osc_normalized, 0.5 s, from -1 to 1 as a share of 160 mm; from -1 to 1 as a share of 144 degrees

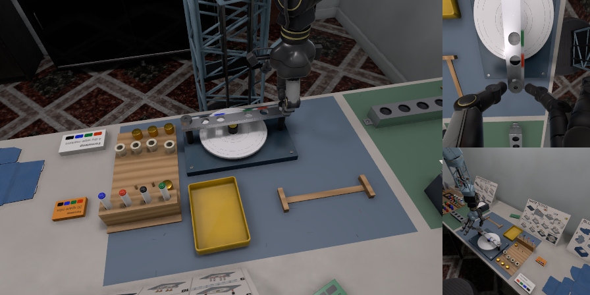R 519 -70 119, -1 0 -100, -96 27 1, 35, tips 0 -31 176, 30 125 157, 0 28 178, -30 122 159. Base. Camera 1010 -391 620, -62 18 -77, 34 94 -6

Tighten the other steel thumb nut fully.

[0.001, 0.001, -0.019, 0.000, 0.000, -0.003, 0.68, 0.000, 0.040, -0.006, 0.000, 0.000, 0.000, 0.000, -0.034, 0.000, 0.000, -0.006, 0.006, 0.000, 0.000, 0.000]
